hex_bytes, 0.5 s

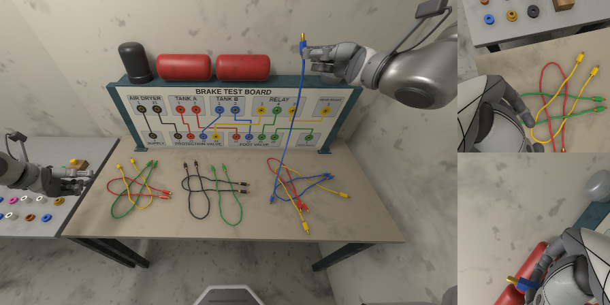R 172 141 452, -91 5 41, 41 24 88, 0, tips 18 40 121, 20 63 123, 7 49 67, -11 47 60. L -442 479 326, 70 56 43, 62 -78 1, 12, tips 16 -31 122, 18 -71 123, 7 -47 80, -11 -43 71. Base. Head -1 47. Camera 701, 0 73 68, 100 0 0

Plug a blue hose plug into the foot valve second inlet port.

2A09999855D65DF9C9FFF8008008008008008008008008008008008007FC8047FE800800800E33800800800800800800800800800800800800800800800800800
